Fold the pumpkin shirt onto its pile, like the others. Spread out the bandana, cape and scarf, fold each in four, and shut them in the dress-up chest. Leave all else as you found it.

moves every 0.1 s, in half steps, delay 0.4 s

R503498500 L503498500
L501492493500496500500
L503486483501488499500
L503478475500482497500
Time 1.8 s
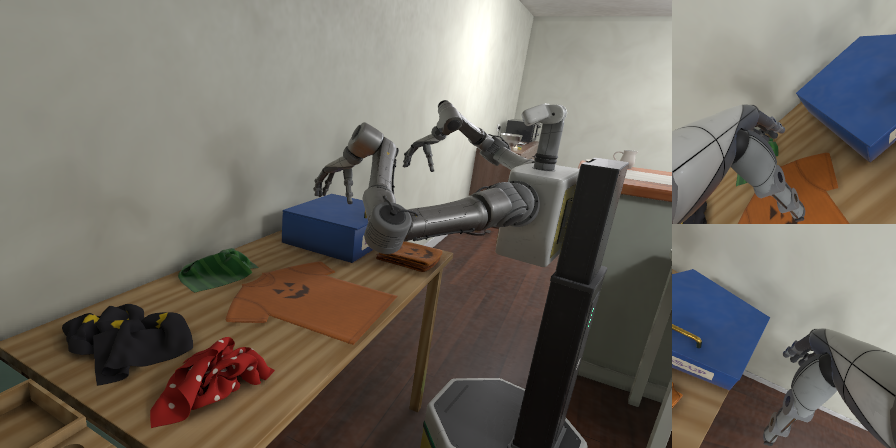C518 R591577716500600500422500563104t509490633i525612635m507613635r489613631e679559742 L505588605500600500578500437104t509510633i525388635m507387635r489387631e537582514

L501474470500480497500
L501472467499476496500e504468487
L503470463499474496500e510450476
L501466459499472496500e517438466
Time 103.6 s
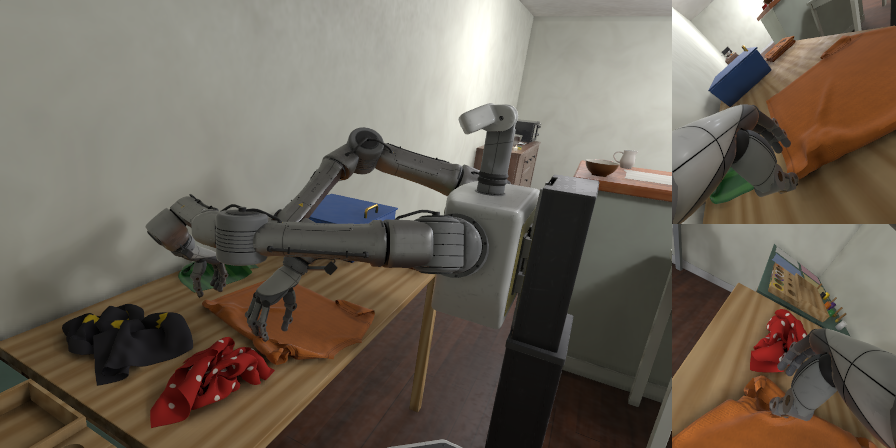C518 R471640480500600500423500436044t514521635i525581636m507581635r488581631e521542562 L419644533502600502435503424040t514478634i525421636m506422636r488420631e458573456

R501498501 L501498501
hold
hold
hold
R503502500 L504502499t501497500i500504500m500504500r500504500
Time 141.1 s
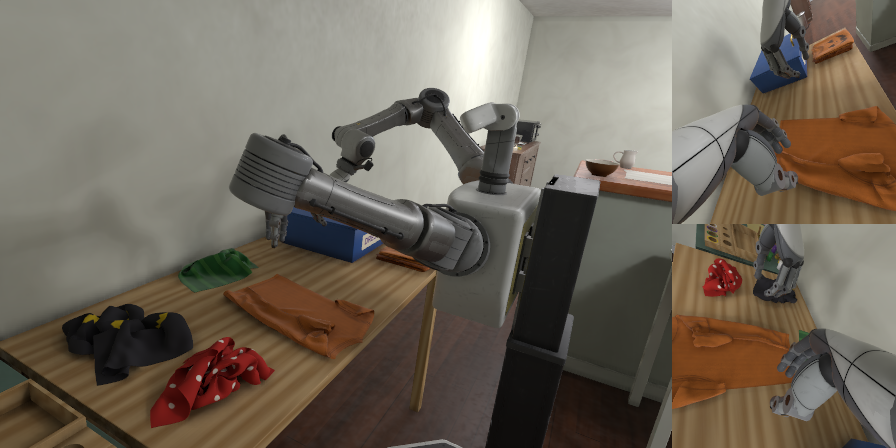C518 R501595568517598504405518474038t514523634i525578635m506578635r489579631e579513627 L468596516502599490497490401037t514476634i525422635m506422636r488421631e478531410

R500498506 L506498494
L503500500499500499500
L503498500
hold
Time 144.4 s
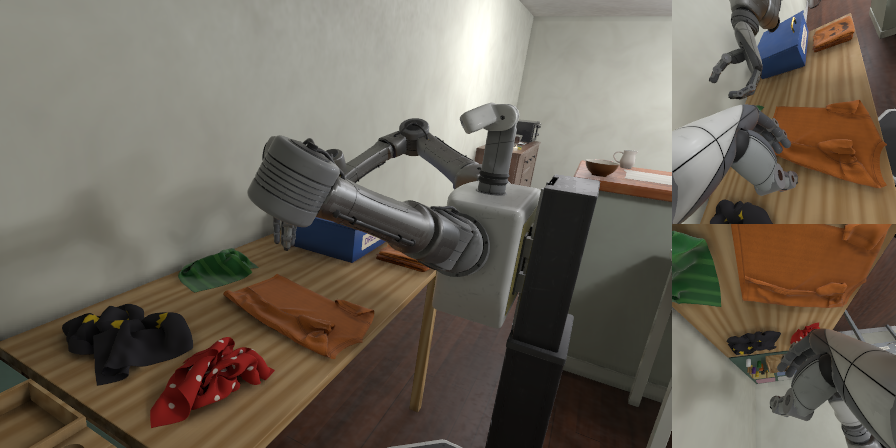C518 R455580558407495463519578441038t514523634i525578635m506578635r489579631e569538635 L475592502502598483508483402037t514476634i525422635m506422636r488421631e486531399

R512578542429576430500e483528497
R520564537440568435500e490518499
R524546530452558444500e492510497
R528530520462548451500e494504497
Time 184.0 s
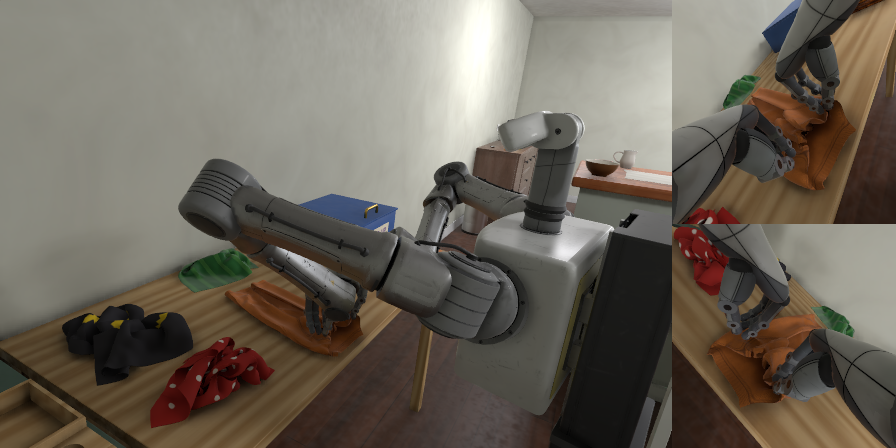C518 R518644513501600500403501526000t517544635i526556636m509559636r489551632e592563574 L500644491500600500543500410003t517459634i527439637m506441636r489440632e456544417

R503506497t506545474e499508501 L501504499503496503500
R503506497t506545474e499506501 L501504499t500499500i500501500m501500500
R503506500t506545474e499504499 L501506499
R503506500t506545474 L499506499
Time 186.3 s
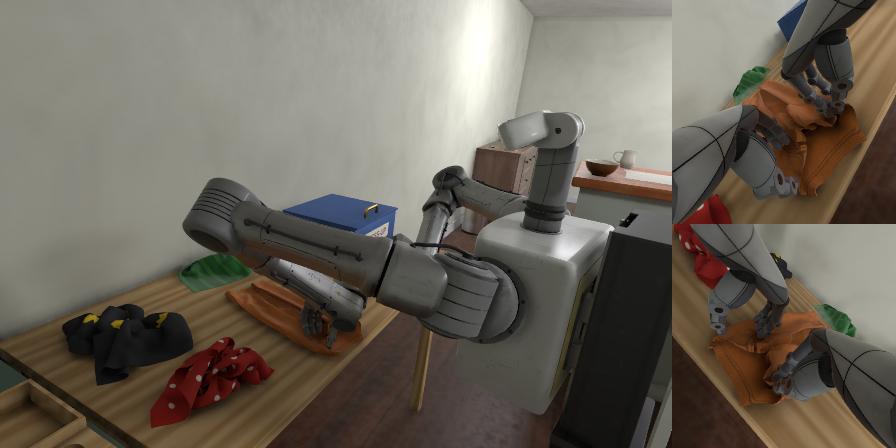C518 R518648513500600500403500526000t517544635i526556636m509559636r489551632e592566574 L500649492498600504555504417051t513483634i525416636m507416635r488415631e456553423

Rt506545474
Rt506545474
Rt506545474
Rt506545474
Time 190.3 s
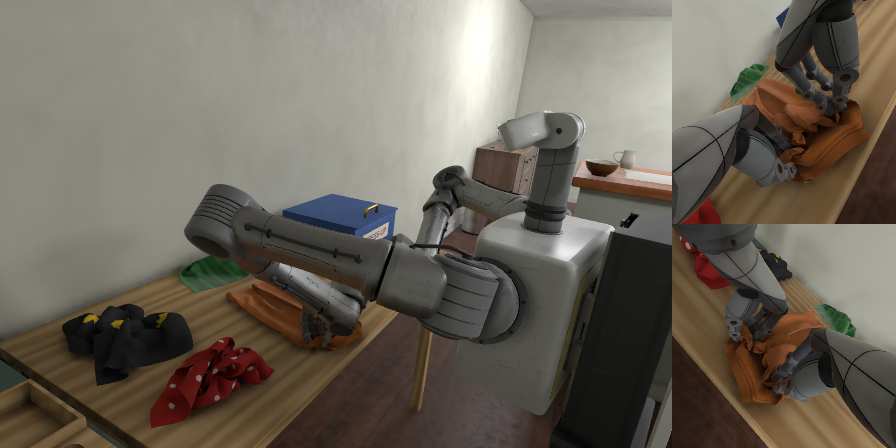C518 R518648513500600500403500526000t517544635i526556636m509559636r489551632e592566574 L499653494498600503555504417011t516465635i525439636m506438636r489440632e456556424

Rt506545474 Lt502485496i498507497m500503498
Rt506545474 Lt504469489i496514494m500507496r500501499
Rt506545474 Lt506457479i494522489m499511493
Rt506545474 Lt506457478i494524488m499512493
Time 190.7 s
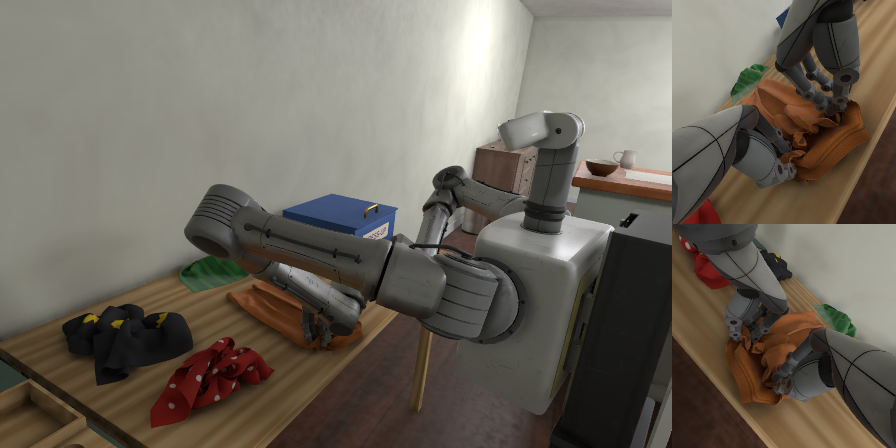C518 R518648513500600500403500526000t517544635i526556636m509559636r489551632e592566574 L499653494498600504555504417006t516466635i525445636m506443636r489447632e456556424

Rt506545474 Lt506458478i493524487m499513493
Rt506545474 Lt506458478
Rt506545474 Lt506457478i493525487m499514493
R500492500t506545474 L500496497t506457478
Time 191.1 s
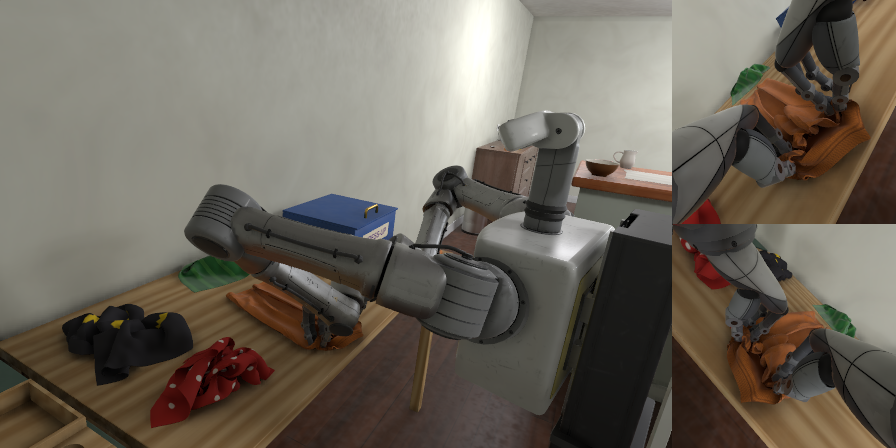C518 R518648513500600500403500526000t517544635i526556636m509559636r489551632e592566574 L499653494498600504555504417001t516462634i525446635m506443635r489448631e456556424

R499484501t506545474 L496486499499502499500t506457478
R497476503t506545474 L493474501497502497500t506456477m497515492
R497470503t506545474 L492462503497504497500t506456477
R494464506t506545474 L487456504496504499500t506456477m498516492
R492458509t506545474 L486456506496504499500t506458477i492526486e508446486
R487456513t506545474 L482456510t506458477m502513494e510448487
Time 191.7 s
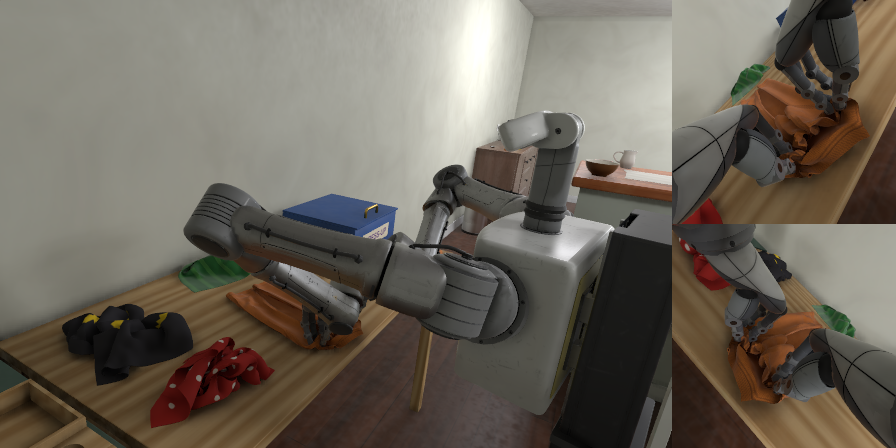C518 R518646513500600500403500526000t517544635i526556636m509559636r489551632e592565574 L498652494498600503555504417001t517462634i526447635m509443636r489448631e456555423

R483454514t506545474 L482458513500504500500t506459477m503511494
R479454518t506545474e507454496 L479460516t506459477
R477456520t506545474e507456496 L479462516500502500500t506459478
R473458521t506545474e506460494 L477466517500502500500t506459477m499513493
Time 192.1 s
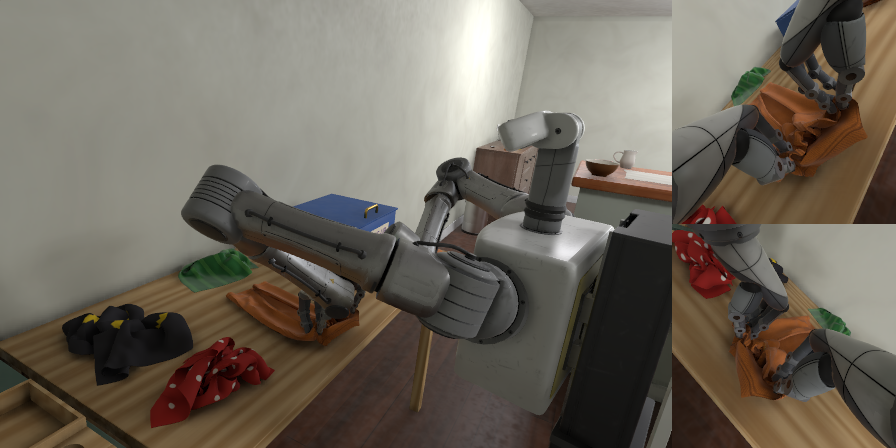C518 R517639515500600500403500526000t517544635i526556636m509559636r489551632e593559574 L496644495500600501553500415000t517459634i526445636m502447634r488450631e457546420

R473462521499500501500t506545474e504468493 L475470520500504500500t506459478
R472468523t506545474 L475474520t506459478
R472472526499500499500t506545474 L473476521500502500500t506459478
R470476527t506545474 L473480521499502499500t506459478
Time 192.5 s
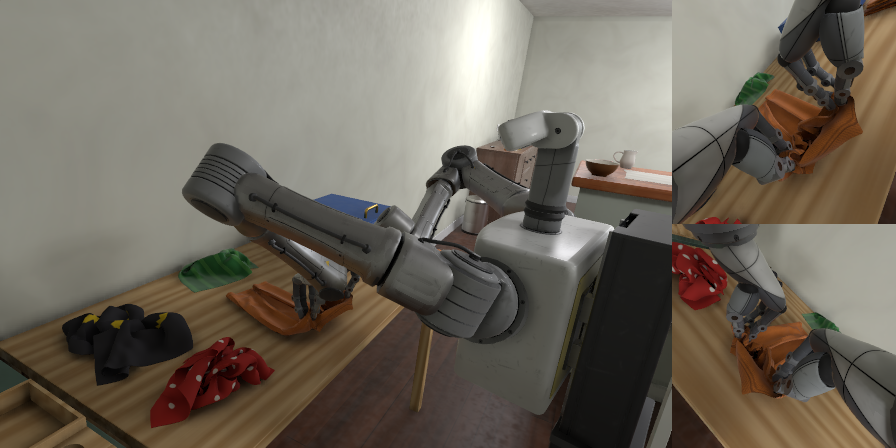C518 R512630519500600500403500526000t517544635i526556636m509559636r489551632e595550574 L491636499501600500551500414000t517459634i526444636m507446635r489449631e458537417

R468476527499500499500t506545474 L472480523497502497500t506459477
R466478528497500497500t506545474 L472482523t506459477
R465480530t506545474 L470482524499502499500t506459477e511480511
R463482531499500499500t506545474 L466484526499502499500t506459477e513480515
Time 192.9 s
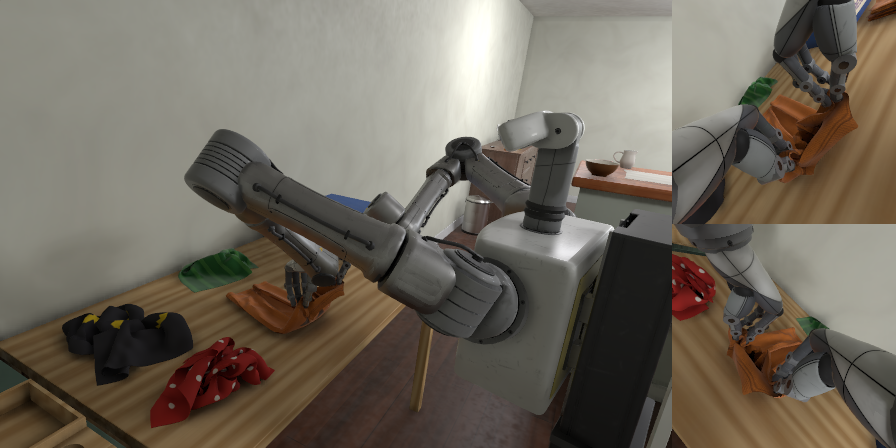C518 R506624524501600499403501526000t517544635i526556636m509559636r489551632e596543572 L486631503501600500549499413000t517458634i526444636m509445636r489449631e460532415

R463484531499502499500t506545474 L466486528497502497500t506459477
R465488530497502497500t506545474 L469490526t506459477
R466490528t506545474e477492489 L472492523499502499500t506459477
R472494523t506545474 L476494519t506459477
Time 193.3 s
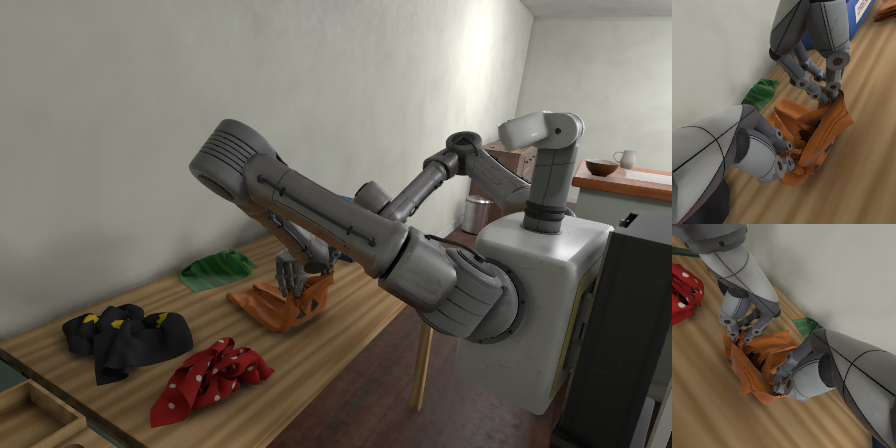C518 R499619530503600497403503526000t517544635i526556636m509559636r489551632e594540571 L480627508503600498548497412000t517459634i526445636m509445636r489449631e462528416

R479496518500500500500t506545474 L480496514t506459477
R490498510t506545474 L490498507501500499500t506459477
Rt506545474 L499498501t506459477
R501498499t506545474 L503498497500500500500t506459477
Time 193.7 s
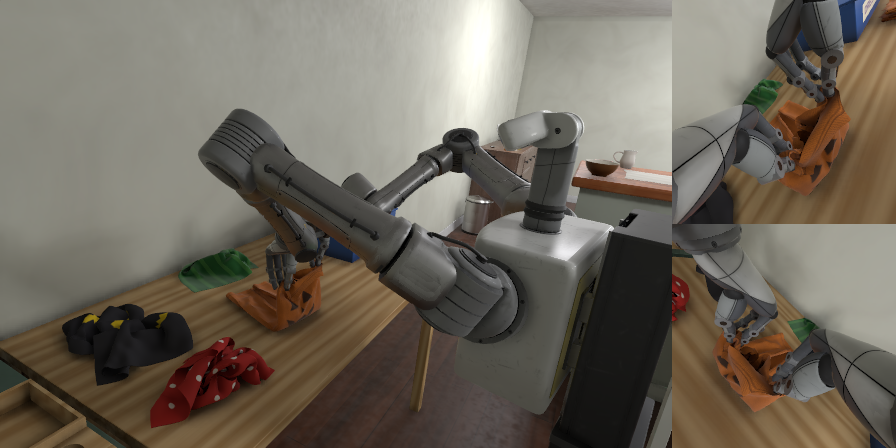C518 R491617537505600495404506526000t517544635i526556636m509559636r489551632e591537569 L473625514505600496547494412000t517459634i526445636m509445636r489449631e464525420

Rt506545474 L503498497t506459477
Rt506545474 Lt506459477
Rt506545474 Lt506459477
Rt506545474 Lt506459477
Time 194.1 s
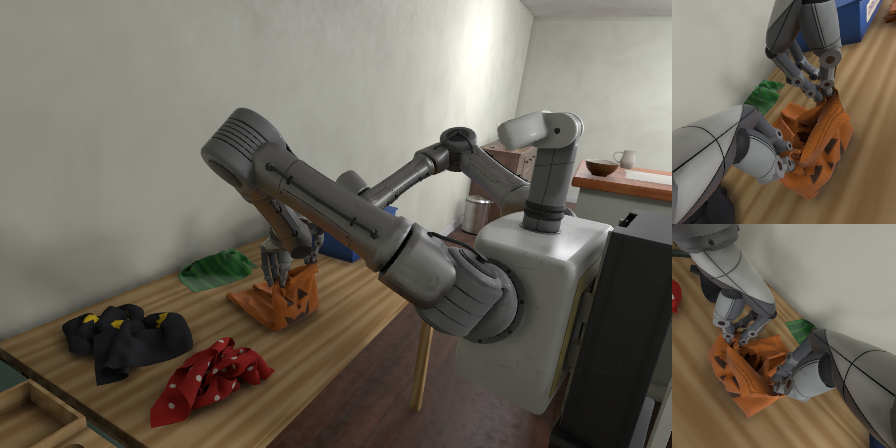C518 R488617539505600495404506526000t517544635i526556636m509559636r489551632e589537568 L470625516506600496547494412000t517459634i526444636m509445636r489449631e465525421

Rt506545474 Lt506459477
Rt506545474 Lt506459477
Rt506545474 Lt506459477
Rt506545474 Lt506459477
Rt506545474 Lt506459477
R496500504t506545474 L497500503t506459477
R489500511500500497500t506545474 L490500507499500499500t506459477
R480504517t506545474 L483502514t506459477
R473506521499500499500t506545474 L477502520499500499500t506459477
R469510526497500497500t506545474 L475504523499500499500t506459477
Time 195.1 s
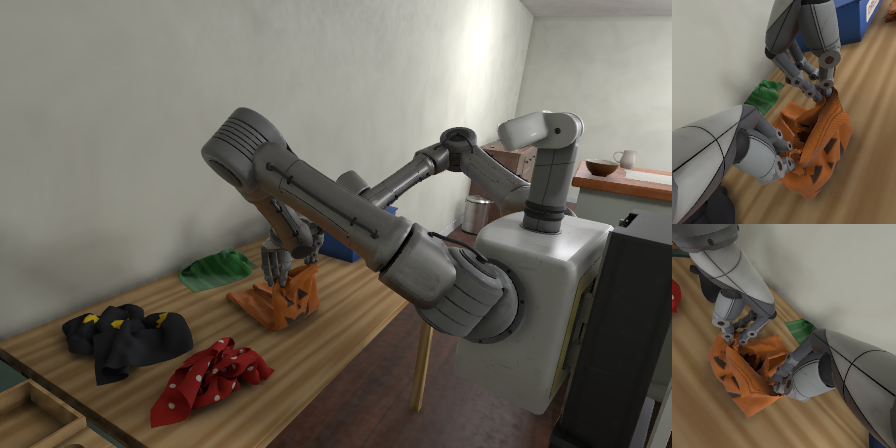C518 R488617539505600495404506526000t517544635i526556636m509559636r489551632e589537568 L470625516506600496547494412000t517459634i526445636m509445636r489449631e465525421

R465512530497500497500t506545474 L473506524497502497500t506459477e502516527
R465514530499500496500t506545474 L473508524497500497500t506459477e500522528
R466516528t506545474 L473510524497500497500t506459477
R468518527499500499500t506545474e465518487 L475512523t506459477
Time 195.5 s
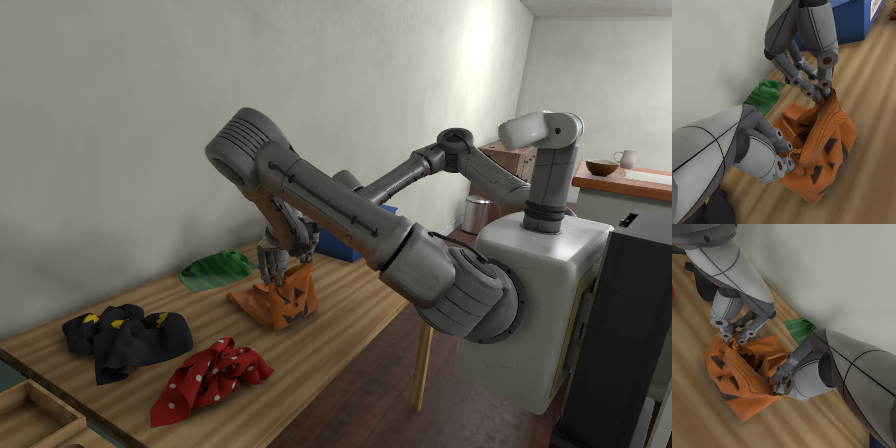C518 R484618543506600494404508526000t517544635i526556636m509559636r489551632e586538567 L467626519507600495547492412000t517459634i526444636m509445636r489449631e466525424

R470518527497500497500t506545474 L476512521499500499500t506459477
R472518526t506545474 L476512521497500497500t506459477
R470520524500500497500t506545474 L475514520497500497500t506459477
R472524526500500497500t506545474 L477514520499500499500t506459477
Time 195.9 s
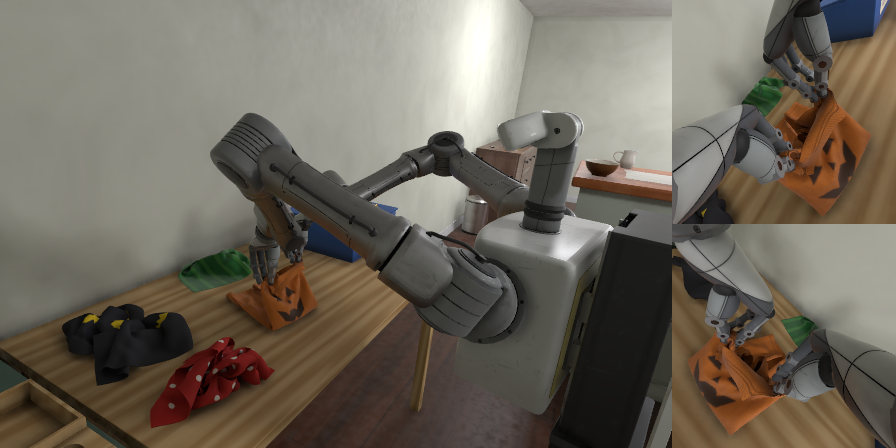C518 R476621549510599492404511526000t517544635i526556636m509559636r489551632e580541565 L461628524509599492546489412000t517459634i526445636m509445636r489449631e467527429

R472524523499500499500t506545474 L479516518499500499500t506459477
R475526523499500499500t506545474 L479518516499500499500t506459477
R476528521499502499500t506545474 L480520517499500499500t506459477
R477534520499502499500t506545474 L482522516497500497500t506459477
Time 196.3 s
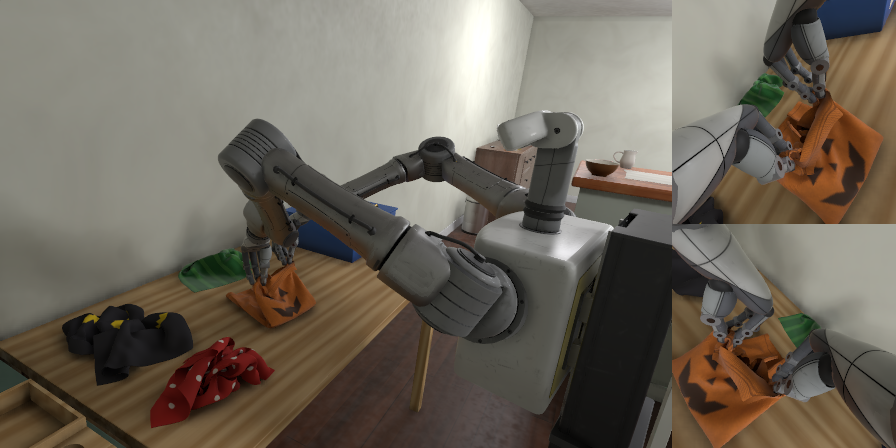C518 R470626555512599490404514525000t517544635i526556636m509559636r489551632e573545563 L455631529512599490546486412000t517459634i526445636m509445636r489449631e468530435

R477534520499500499500t506545474 L482524516t506459477
R479536518499500499500t506545474 L482524513499500499500t506459477
R483534514500500497500t506545474 L486522511t506459477
R487528510t506545474 L490520507499500499500t506459477e503534520
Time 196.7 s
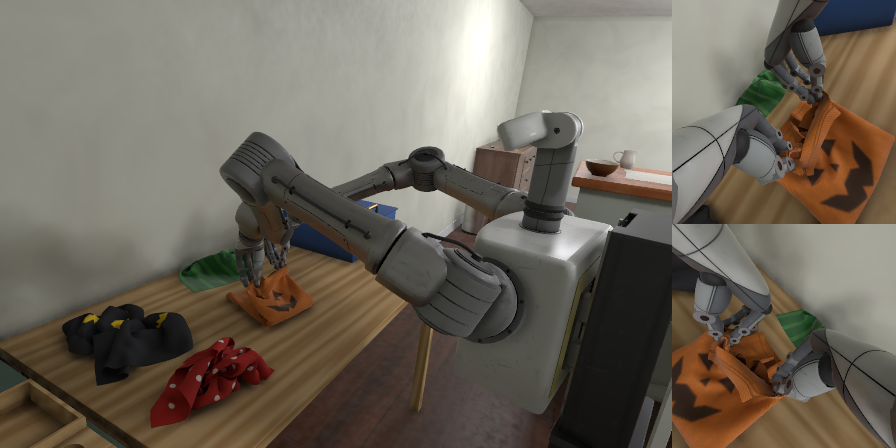C518 R464632560514598489405517525000t517544635i526556636m509559636r489551632e567552560 L450635533514598489545484412000t517459634i526445636m509445636r489449631e467537439

R492518509500500500500t506545474 L494514506t506459477
R497510506t506545474 L497506503t506459477
Rt506545474 L500500500t506459477
Rt506545474 Lt506459477
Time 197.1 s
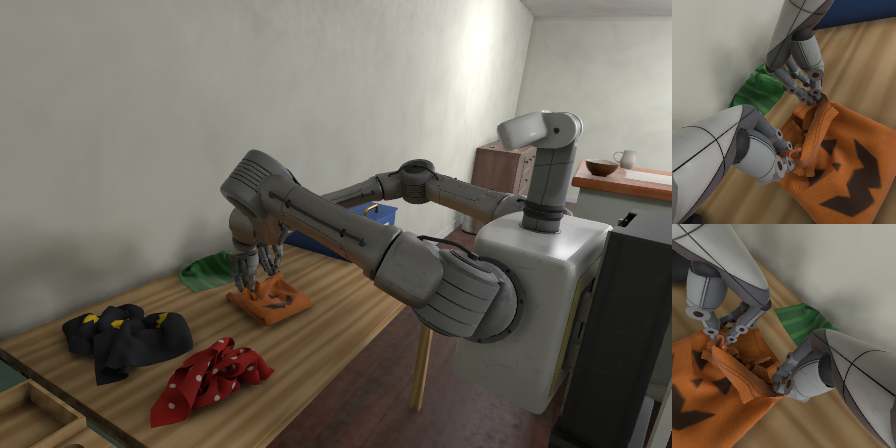C518 R459640564516598487405519525000t517544635i526556636m509559636r489551632e561561557 L446641536515598487545481413000t517459634i526445636m509445636r489449631e467545443

Rt506545474 Lt506459477
Rt506545474 Lt506459477
Rt506545474 Lt506459477
R503500497t506545474 L501500499t506459477
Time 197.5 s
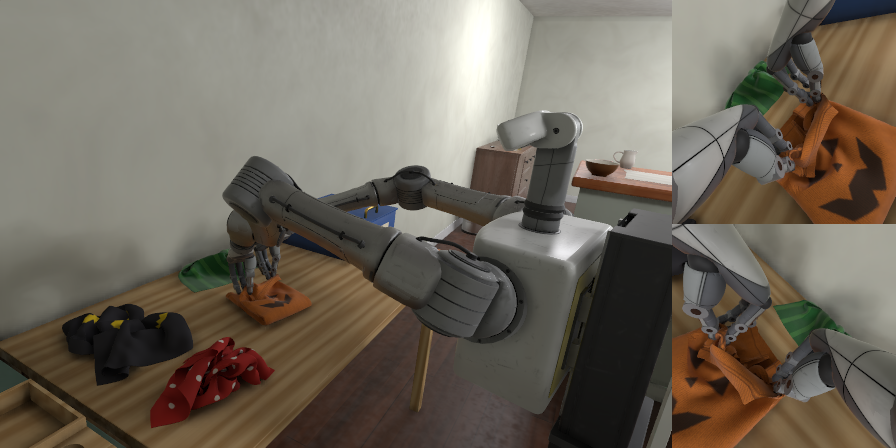C518 R457643566516598487405519525000t517544635i526556636m509559636r489551632e559564555 L445643538516598486545481413000t517459634i526445636m509445636r489449631e467547445

R503502497503500503500t506545474e493504496 L500502497503500503500t506459477
R503504497504500504500t506545474e500500497 L501504496503500506500t506459477
R504504499506500506500t506545474e499504501 L501504496504500507500t506459477
R504504499504500504500t506545474e503506500 L503504497504500504500t506459477
R504506499503500506500t506545474e504506501 L501506496504500504500t506459477
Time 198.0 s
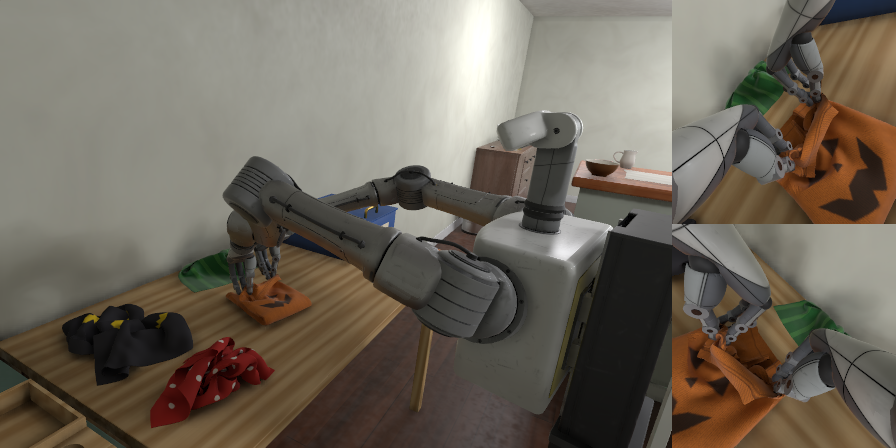C518 R457643565516598487405519525000t517544635i526556636m509559636r489551632e559564555 L445643538516598487545481413000t517459634i526445636m509445636r489449631e467547445

R503504497503500506500t506545474 L501504496504500504500t506459477
Rt506545474 L501502496t506459477
Rt506545474 L503500497t506459477
Rt506545474 Lt506459477
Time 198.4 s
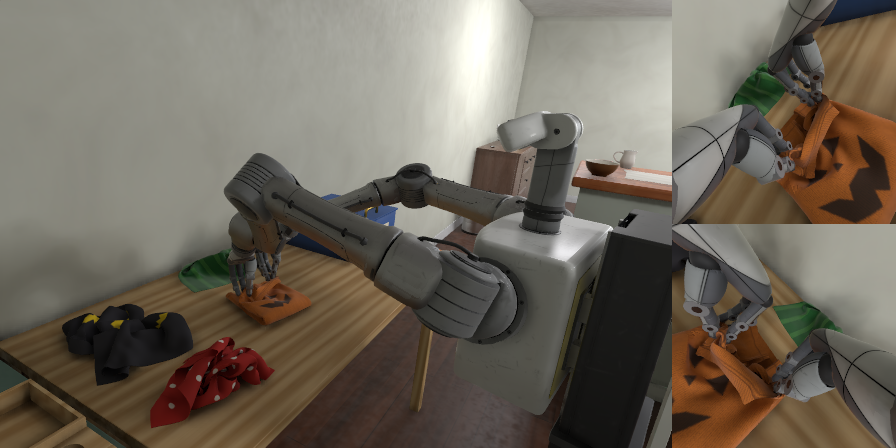C518 R457644565512599490404515525000t517544635i526556636m509559636r489551632e560563556 L445644538512599489546485412000t517459634i526444636m509445636r489449631e468546445

Rt506545474 Lt506459477
Rt506545474 Lt506459477
Rt506545474 Lt506459477
Rt506545474 L504498496t506459477
Rt506545474 Lt506459477
Rt506545474 Lt506459477
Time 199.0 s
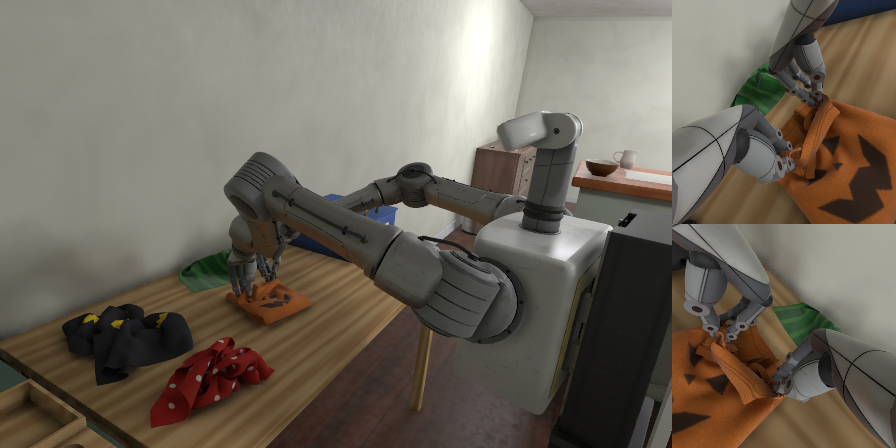C518 R457645565511599491404512525000t517544635i526556636m509559636r489551632e561563557 L444645537511599491546487412000t517459634i526444636m509445636r489449631e468545445

Rt506545474 Lt506459477
Rt506545474 Lt506459477
Rt506544474i493474487 Lt505459478
Rt504534482i495482491m497493495r500506501 Lt503469485i494519491m497507495r500494501
Rt499505495i499505499m498509499r500515501 Lt499496497i498496499m499490499r500480502
Rt496477500i501523500m499522500r500526500 Lt496520500i501476500m499479500r500470501
Rt495471500i501526499m499520500r500524499 Lt496527501i500473500m500475500
Rt495472500i499523499m500517500r500514499 Lt496527501i498476499m499478500r500489499
Rt498489499i498509499m500507500r500509499 Lt498511500i498490499m499490500r500494499
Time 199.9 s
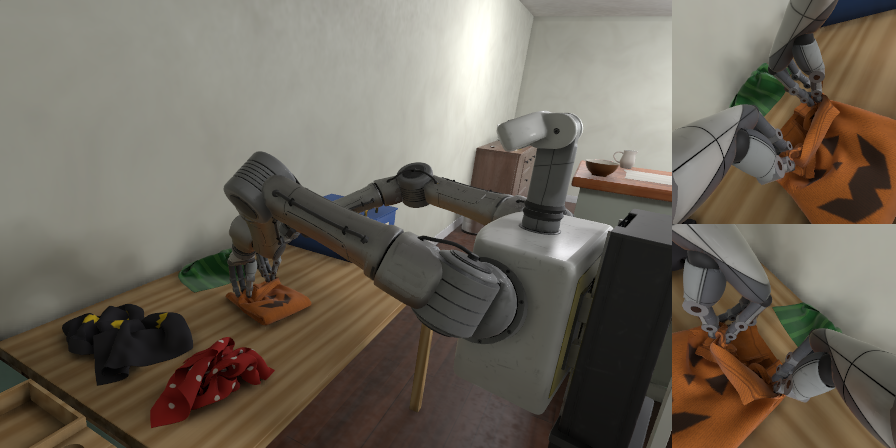C518 R457645565511599491404513525000t517544635i526556636m508559635r489552632e561563557 L445645537511599491546487412000t517459634i527444636m508445636r489448631e468545445

Lt500501500i499498499
Rr500504500 Li500501500m500501500
Li500501500
hold
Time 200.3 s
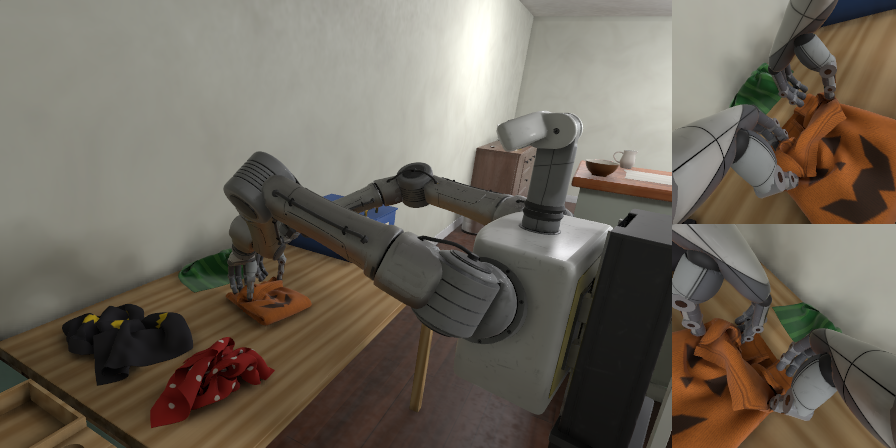C518 R457645565511599491404513525046t513519634i526582635m506581635r489579632e561563557 L445645537511599491546487412048t513482634i526417636m507418635r488419632e468545445

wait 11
R504488499503502503500 L501486496501500501500
R506476497504504504500 L501474496501500504500
R508464491507504507500 L500460492
R510460490509504508500 L500454489500500506500
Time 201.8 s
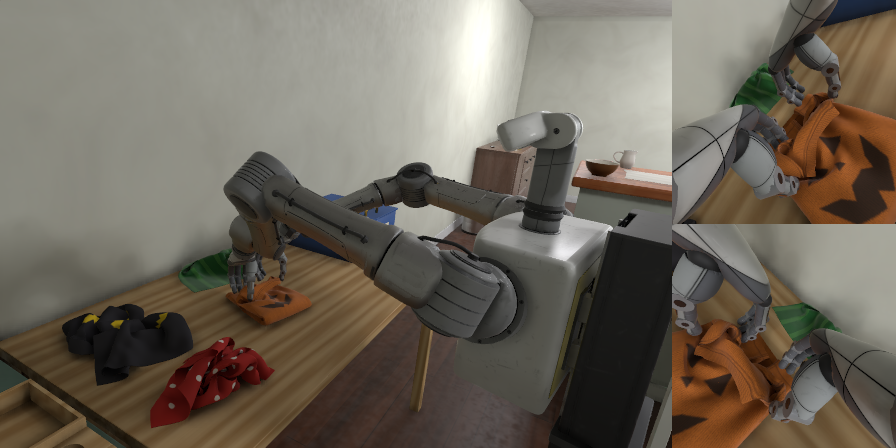C518 R457645565511599491404513525051t513517634i525584635m507584635r489585631e561563557 L445645537511599491546487412051t513483634i525416635m506416635r488415632e468545445

R510462487510506510500 L496452484501500507500
R511472486510506513500 L494454483501502507500e490486473
R510484482509506514500 L491460477501504504500e484494468
R511496477507508516500 L489464472500506503500e487492470
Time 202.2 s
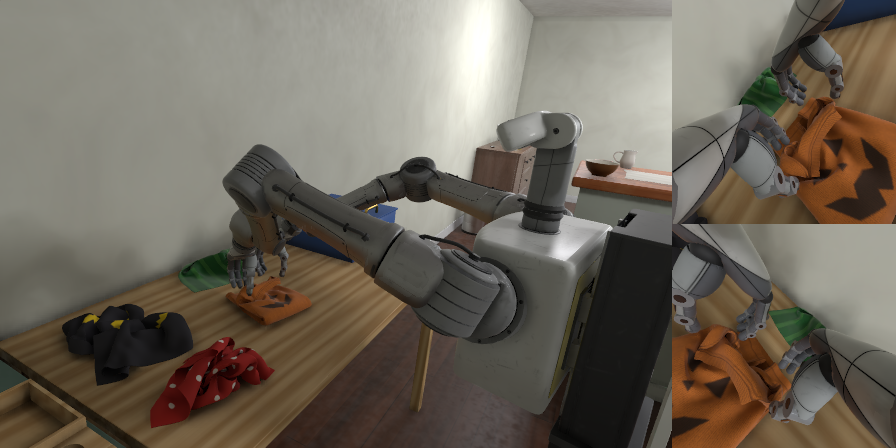C518 R458640565507600495404508528051t513517634i525584635m507584635r489585631e563559558 L444639536508599491546489412051t513483634i525416635m506416635r488415632e468542443

R510502467507508518500 L487468468500508500500e490488470
R510502462507508521500 L484468462500510500500e489488466
R507504453506508520500 L483472455500510500500e487490459
R505504449507508518500 L483476449500508500500e486494458
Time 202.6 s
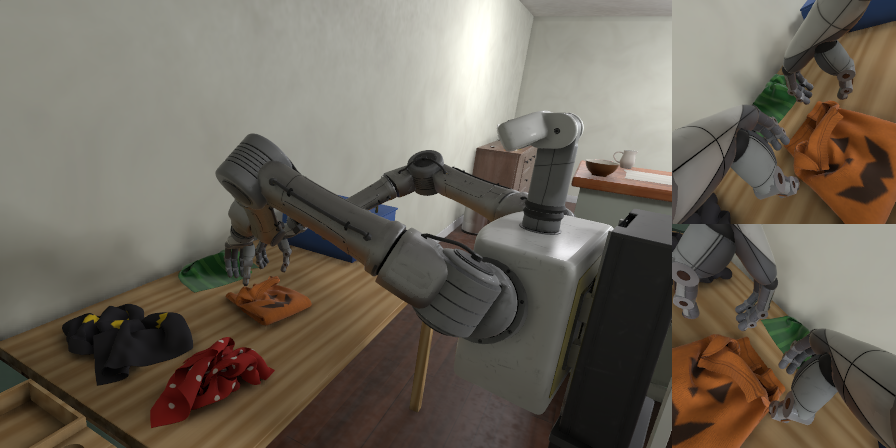C518 R459635562497600502406497533051t513517634i525584635m507584635r489585631e568554561 L442631533504600492545491411051t513483634i525416635m506416635r488415632e466536437

R504504448507506518500 L481482448499508499500e486498458
R503504449507506516500 L481484451499508499500e486502460
R503506458504506513500 L486490458500506500500e489502466
R503506466503504508500 L489494466500504500500e491504477
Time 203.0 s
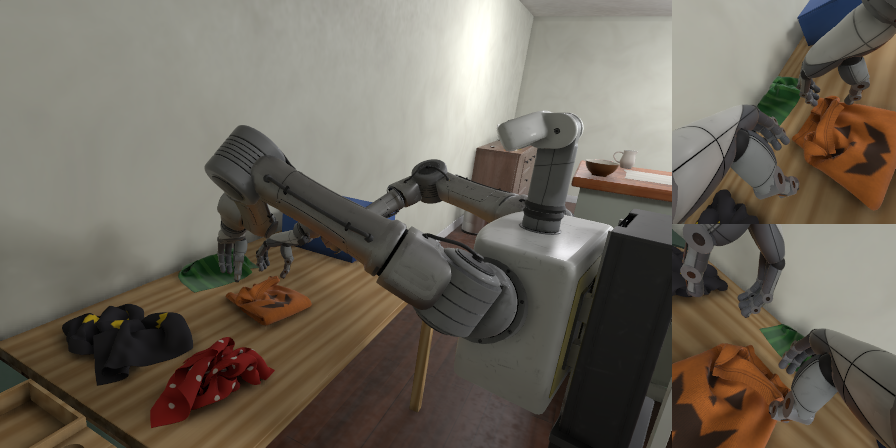C518 R460635554483598508409482538051t513517634i525584635m507584635r489585631e573561565 L438625525503600492539492408051t513483634i525416635m506416635r488415632e464532428

R501502482 L496498482
hold
hold
L503498500
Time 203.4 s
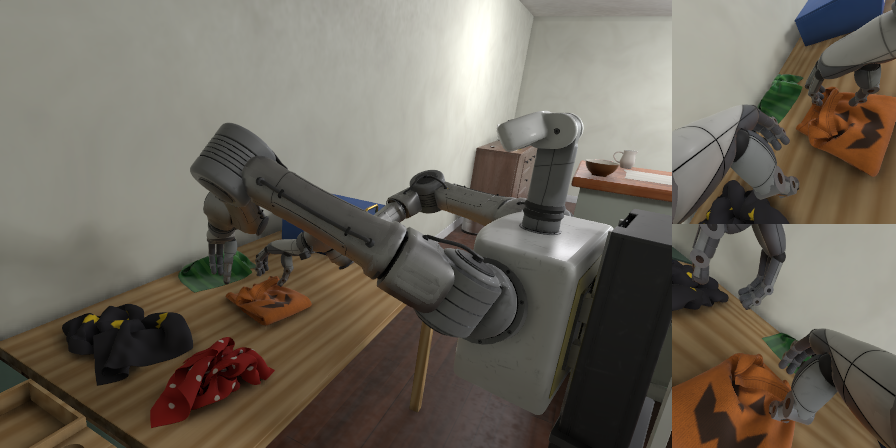C518 R460636545473596513414470541051t513517634i525584635m507584635r489585631e573569566 L434622515502600492534492406051t513483634i525416635m506416635r488415632e462530418

R503500500
R501506499500500503500
R501514499
R500522500501500504500
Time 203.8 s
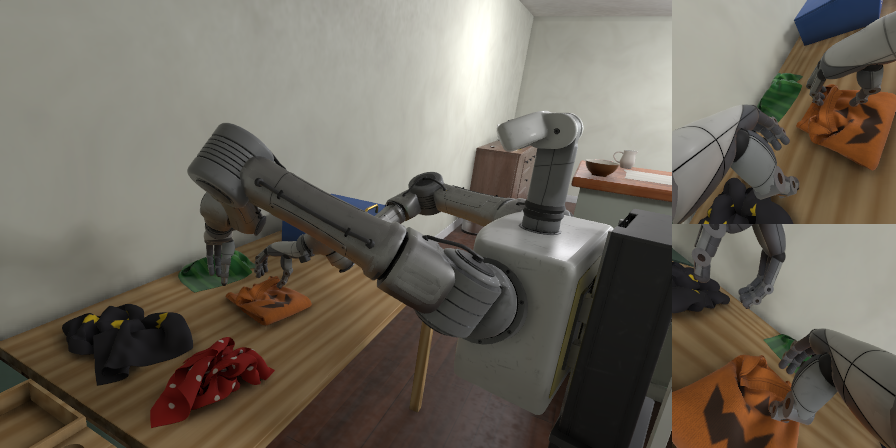C518 R460637543473595513414470541051t513517634i525584635m507584635r489585631e572570565 L434622514503600492534491406051t513483634i525416635m506416635r488415632e461530416

R499524501e496522496
R496524501501500504500
R493518504501498504500
R487510510
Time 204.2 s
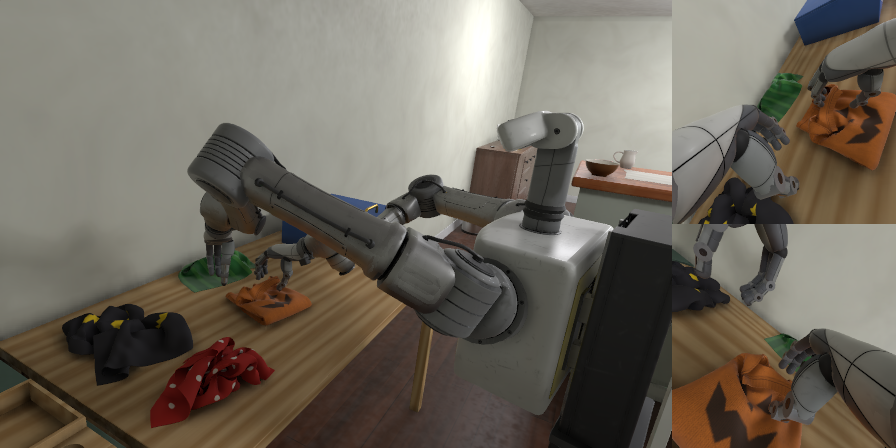C518 R459639543471595513414468541051t513517634i525584635m507584635r489585631e572572565 L433622514503600492534491406051t513483634i525416635m506416635r488415632e461530416

R482504518501500501500
R477502520
R475500520
R475498520e482500487
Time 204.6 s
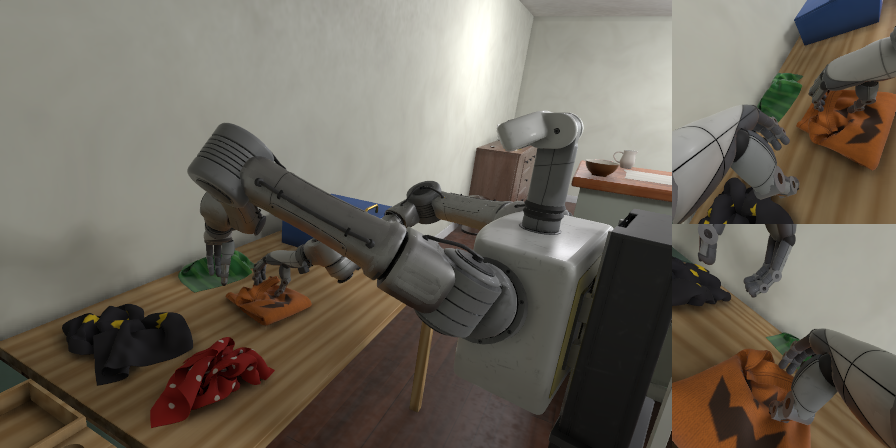C518 R458644544469594514415466540051t513517634i525584635m507584635r489585631e572577565 L433622514503600492534491406051t513483634i525416635m506416635r488415632e461530416

R477498520
R477498520
R476496519
R476496519
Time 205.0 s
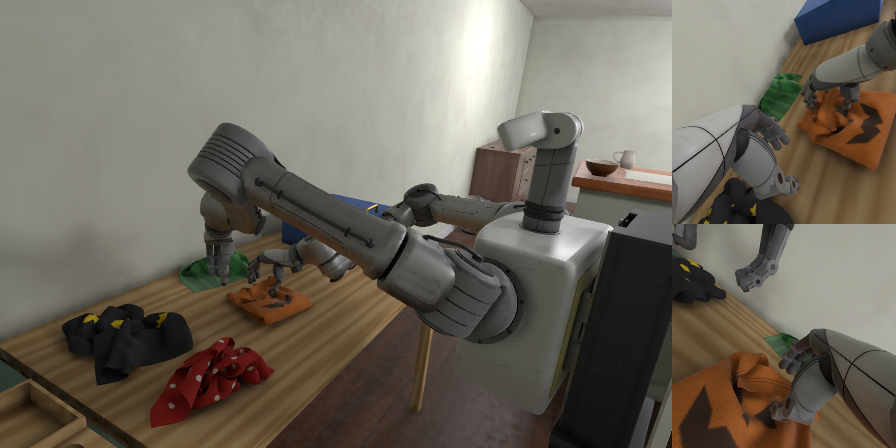C518 R452644549469594515415466540051t513517634i525584635m507584635r489585631e569579563 L433622514503600492534491406051t513483634i525416635m506416635r488415632e461530416

R476498519
R477498517
R479498518
R482496518
